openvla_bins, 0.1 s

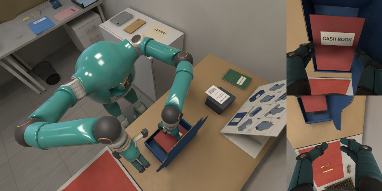R -12 236 561, 35 63 69, 54 47 -70, 31, tips 0 -25 146, 12 23 147, -12 24 147. L 138 201 778, 14 54 83, 66 57 -48, 99, tips 0 61 146, 12 -56 146, -12 -56 146. Base. Camera 1678, -14 -54 -83

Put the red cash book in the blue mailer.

128 128 128 128 128 128 63 128 128 128 128 128 128 128 128 128 131 136 138 128 128 128 171 128 128 128 128 128 128 128 128 128 128 128 128
